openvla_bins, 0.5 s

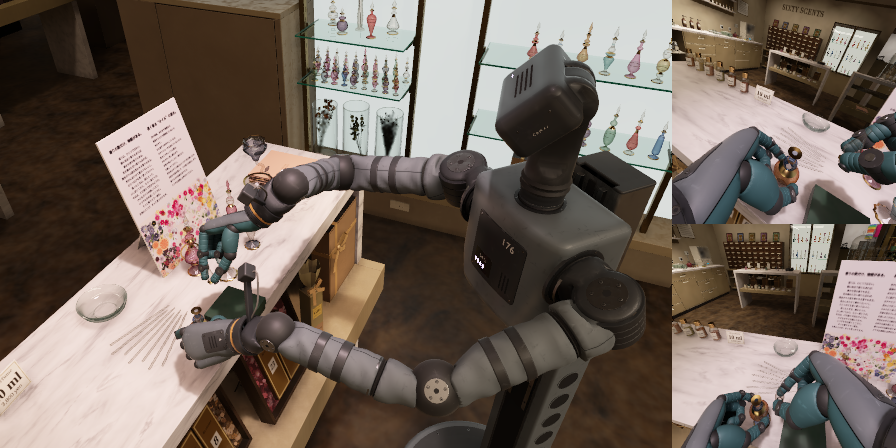R -228 91 973, -27 96 10, -89 -29 36, 0, tips 15 35 124, 16 55 126, 7 45 63, -10 43 56, -22 42 51. L -251 193 993, -29 7 95, 92 -23 30, 18, tips 15 -24 124, 15 -70 125, 6 -45 63, -10 -43 56, -22 -42 51. Camera 1727, 0 -79 -61

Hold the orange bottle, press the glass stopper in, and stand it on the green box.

118 142 116 128 128 128 0 128 128 128 128 128 128 128 128 128 128 128 128 128 128 128 128 128 128 128 128 128 8 128 128 128 128 128 128 128 128 128 128 128 128 128 128 128
